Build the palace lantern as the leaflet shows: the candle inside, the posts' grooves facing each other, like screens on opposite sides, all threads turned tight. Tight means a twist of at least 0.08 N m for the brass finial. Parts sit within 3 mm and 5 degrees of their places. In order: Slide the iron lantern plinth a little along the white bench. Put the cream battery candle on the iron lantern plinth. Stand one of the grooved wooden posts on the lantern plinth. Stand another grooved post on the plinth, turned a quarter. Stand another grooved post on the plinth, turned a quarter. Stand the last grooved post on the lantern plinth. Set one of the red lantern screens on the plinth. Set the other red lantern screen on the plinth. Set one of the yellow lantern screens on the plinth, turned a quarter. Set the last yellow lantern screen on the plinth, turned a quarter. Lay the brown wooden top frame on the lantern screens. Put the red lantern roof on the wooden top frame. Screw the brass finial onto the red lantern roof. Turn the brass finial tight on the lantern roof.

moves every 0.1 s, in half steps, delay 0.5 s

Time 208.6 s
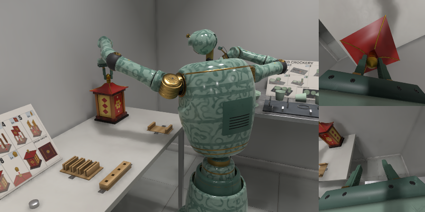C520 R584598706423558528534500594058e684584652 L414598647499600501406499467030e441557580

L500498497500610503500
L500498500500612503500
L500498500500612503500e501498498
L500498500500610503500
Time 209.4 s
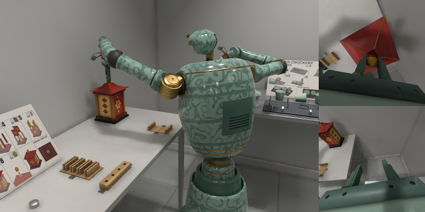C520 R584598706423557528534500594058e684584652 L414598647499600500470500595030e442554581

L500498500499610502500
L501498498499612502500
L501498498499612502500e502498501
L500498500499610502500
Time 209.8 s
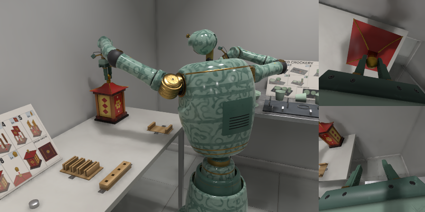C520 R584598706423558528534500594058e684584652 L414598646499600500547500588030e443553580

L498498499500610503500
L501498498500612503500
L500498497500612503500e498498499
L500498500499612502500
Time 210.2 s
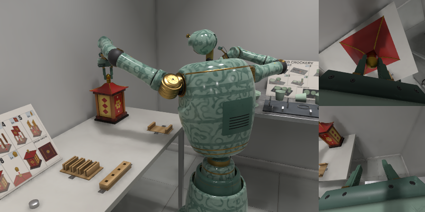C520 R584598706423558528534500594058e684584652 L414598647499600500596501528030e443552581

L500498500499610502500
L500498500500610503500
L501498498500610503500e498500496
L500498500500612503500
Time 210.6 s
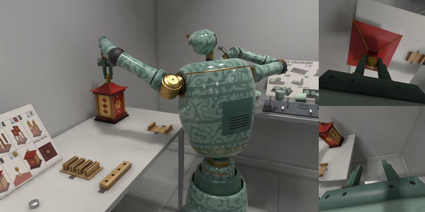C520 R584598706423558528534500594058e684584652 L414598646499600500587501450030e444551581

L500498500500588500500
L500498500500544500500
L501498498500512500500
hold
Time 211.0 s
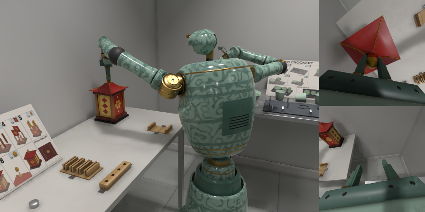C520 R584598706423557528534500594058e684584652 L414598647498600500525500403030e444551581

hold
hold
L501496498500478500510
L501496498503452500500
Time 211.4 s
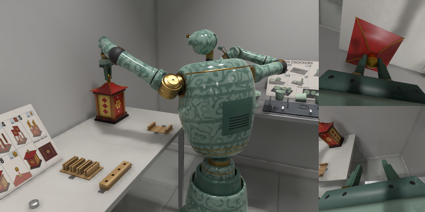C520 R584598706423558528534500594058e684584652 L414598647498600500467499406030e444551581

L500498500503422500500e495506496
L498500499501402498500
L498500499501392498500
L501500498501390498500e497506500
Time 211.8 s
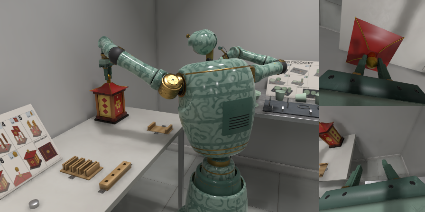C520 R584598706423558528534500594058e684584652 L414598647498600500467499406031e444550581

L501498498501388498500
L500500497501388498500
L501498498503390500500
L501500498501390498500e496508499
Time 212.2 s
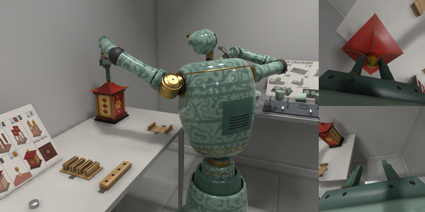C520 R584598706423557528534500594058e685584652 L414598647498600500525501403040e444551581

L501500498501388498500
L500500500500388500500
L500498500500390500500
L501498498501390498500e496508502
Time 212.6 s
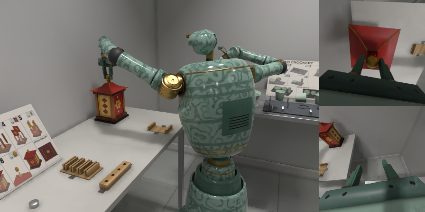C520 R584598706423558528534500594058e684584652 L414598647498600500587502451040e444552581

L501498498503388500500
L500500497503388500500
L501498498501390498500
L501498498501390498500e497508500
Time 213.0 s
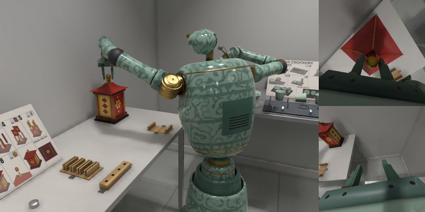C520 R584598706423558528534500594058e685584652 L414598647498600499596502528040e443552581

L500500500501390498500
L500500500501388498500
L501498498501388498500e497508498
L501498498501390498500
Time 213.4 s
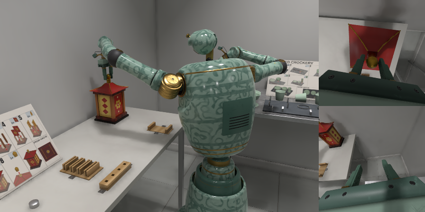C520 R584598706423558528534500594058e684584652 L414598646498600500546501589040e443553581

L500500497501390498500
L500500500501390498500e496508502
L500498500501390498500
L501498498501388498500
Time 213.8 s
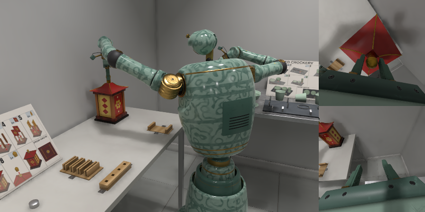C520 R584598706423558528534500594058e684584652 L414598647498600500469500595040e442554581

L501498498501388498500e497508498
L501500498501390498500
L498500499501390498500
L498500499501396498500e496510502
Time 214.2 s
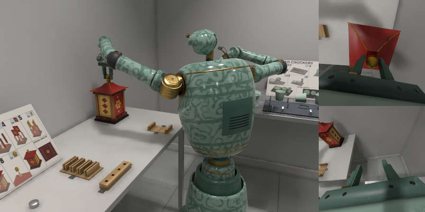C520 R584598706423557528534500594058e684584652 L414598647499600500410499544040e441556580

L501498498501432498500
hold
hold
hold
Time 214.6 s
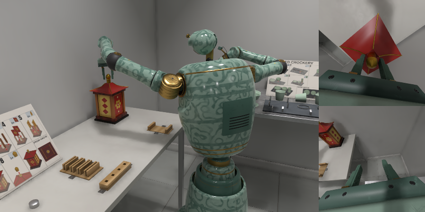C520 R584598706423558528534500594058e684584652 L414598647498600500406499467040e441558580

L500500500500500500488
hold
hold
hold
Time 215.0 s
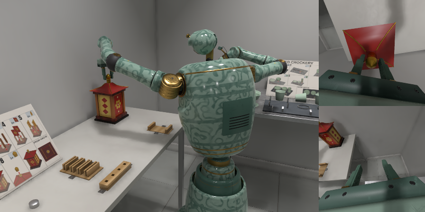C520 R584598706423557528534500594058e684584652 L414598646499600500426499432040e440559580

L501500498499512502500
L501500498499534502497
L501500498499562502500
L500500497499588502500
L498500499499604502500e503494500
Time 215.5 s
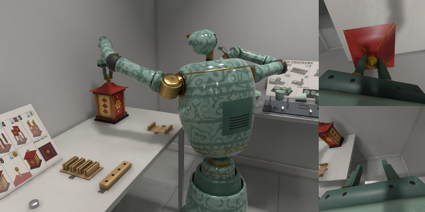C520 R584598706423557528534500594058e684584652 L414598647499600500426499432031e440559581

L500498500499610502500
L500498500500612503500
L501498498500612503500e501496496
L501498498499610504500
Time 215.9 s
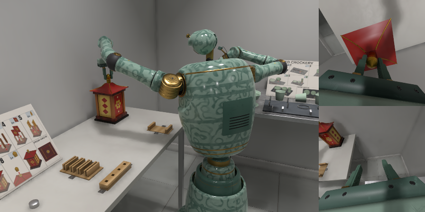C520 R584598706423557528534500594058e684584652 L414598647498600500413499451030e441558580

L500498500499610504500
L500498500500612503500
L500498500499612502500e502500501
L501498498500610503500
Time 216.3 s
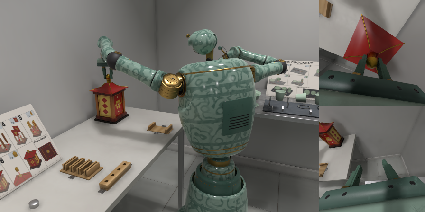C520 R584598706423558528534500594058e684584652 L414598647499600501403499526030e441556580

L501498498500610503500
L501498498500612503500
L500498500500612503500
L500498500500610503500e502496501
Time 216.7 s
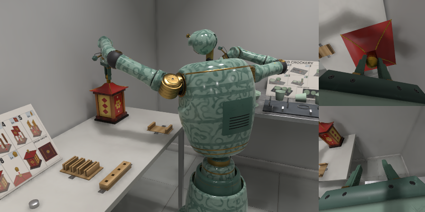C520 R584598706423557528534500594058e684584652 L414598647499600501451499587030e442555580

L500498497499610502500
L501498498499610502500
L501498498500612503500e499498502
L501498498500612503500
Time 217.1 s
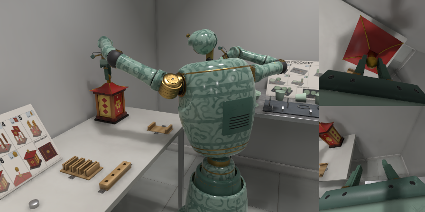C520 R584598706423557528534500594058e685584652 L414598647499600500529500596030e442554580

L500498497499610502500
L500498500498610503500
L500498500499610504500e500500500
L500498500500612503500
